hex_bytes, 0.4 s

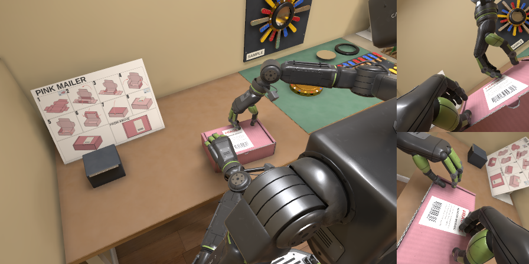R 124 695 739, 13 99 -4, -99 13 -7, 38, tips 15 21 124, 21 73 125, 4 76 126, -12 73 121, -27 75 109. L 23 697 631, -21 71 67, 22 70 -67, 19, tips 16 -32 123, 21 -66 125, 4 -67 125, -12 -67 122, -28 -69 109. Base. Camera 786, -5 70 71, 100 8 0

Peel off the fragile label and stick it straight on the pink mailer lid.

80880D7FE8008008007F480A78A7FA80087680180185D7EA8018717FF8008738007F67E87EB80080080048B81189B7D08017687FC80077480080B7697FD804764801800800800
